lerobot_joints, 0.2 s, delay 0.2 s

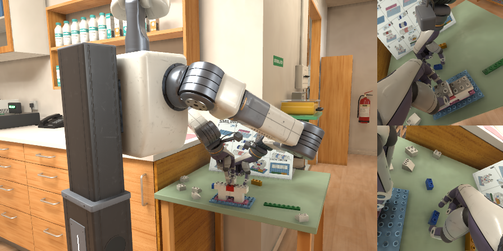R joints 57 30 -77 79 96 -58 -43, 521 -49 40, -17 2 -99, 13 99 0, 29, tips 15 16 124, 15 77 125, 6 43 74, -10 40 66, -21 39 60. L joints 79 1 -112 113 38 -94 138, 395 -91 96, 4 -17 -98, -97 -26 0, 14, tips 16 -26 124, 15 -66 125, 7 -45 63, -10 -42 56, -22 -42 51. Torso joints 688. Base. Camera -473 -663 447, 74 66 -14, 67 -74 -3
{"right_j1.pos": 57.4, "right_j2.pos": 30.0, "right_j3.pos": -76.6, "right_j4.pos": 78.8, "right_j5.pos": 95.7, "right_j6.pos": -57.7, "right_j7.pos": -43.4, "right_grip.pos": 30, "right_thumb_x.pos": 15.5, "right_thumb_y.pos": 16.4, "right_thumb_z.pos": 123.9, "right_index_x.pos": 15.1, "right_index_y.pos": 76.6, "right_index_z.pos": 125.4, "right_middle_x.pos": 6.2, "right_middle_y.pos": 43.2, "right_middle_z.pos": 74.1, "right_ring_x.pos": -9.6, "right_ring_y.pos": 39.9, "right_ring_z.pos": 66.2, "right_little_x.pos": -21.3, "right_little_y.pos": 38.6, "right_little_z.pos": 60.0, "left_j1.pos": 79.1, "left_j2.pos": 1.0, "left_j3.pos": -111.7, "left_j4.pos": 112.8, "left_j5.pos": 38.2, "left_j6.pos": -94.3, "left_j7.pos": 138.3, "left_grip.pos": 15, "left_thumb_x.pos": 15.7, "left_thumb_y.pos": -26.3, "left_thumb_z.pos": 123.8, "left_index_x.pos": 15.2, "left_index_y.pos": -65.7, "left_index_z.pos": 125.0, "left_middle_x.pos": 6.7, "left_middle_y.pos": -45.4, "left_middle_z.pos": 63.1, "left_ring_x.pos": -10.0, "left_ring_y.pos": -42.1, "left_ring_z.pos": 56.1, "left_little_x.pos": -21.9, "left_little_y.pos": -41.7, "left_little_z.pos": 51.0, "t1.pos": 688.1, "forward.pos": 0.0, "left.pos": 0.0, "turn_left.pos": 0.0}

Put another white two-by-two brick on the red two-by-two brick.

{"right_j1.pos": 55.9, "right_j2.pos": 28.8, "right_j3.pos": -76.7, "right_j4.pos": 75.8, "right_j5.pos": 96.1, "right_j6.pos": -57.0, "right_j7.pos": -45.9, "right_grip.pos": 30, "right_thumb_x.pos": 15.5, "right_thumb_y.pos": 15.7, "right_thumb_z.pos": 123.9, "right_index_x.pos": 15.4, "right_index_y.pos": 77.1, "right_index_z.pos": 125.4, "right_middle_x.pos": 6.1, "right_middle_y.pos": 43.2, "right_middle_z.pos": 74.2, "right_ring_x.pos": -9.7, "right_ring_y.pos": 40.0, "right_ring_z.pos": 65.8, "right_little_x.pos": -21.0, "right_little_y.pos": 39.1, "right_little_z.pos": 59.6, "left_j1.pos": 78.5, "left_j2.pos": 1.0, "left_j3.pos": -112.0, "left_j4.pos": 112.1, "left_j5.pos": 37.8, "left_j6.pos": -94.2, "left_j7.pos": 138.6, "left_grip.pos": 1, "left_thumb_x.pos": 21.2, "left_thumb_y.pos": -68.3, "left_thumb_z.pos": 103.8, "left_index_x.pos": 23.5, "left_index_y.pos": -24.1, "left_index_z.pos": 102.1, "left_middle_x.pos": 6.7, "left_middle_y.pos": -44.6, "left_middle_z.pos": 63.7, "left_ring_x.pos": -10.2, "left_ring_y.pos": -42.3, "left_ring_z.pos": 55.9, "left_little_x.pos": -21.3, "left_little_y.pos": -41.3, "left_little_z.pos": 51.4, "t1.pos": 688.1, "forward.pos": -0.1, "left.pos": 0.1, "turn_left.pos": 0.0}
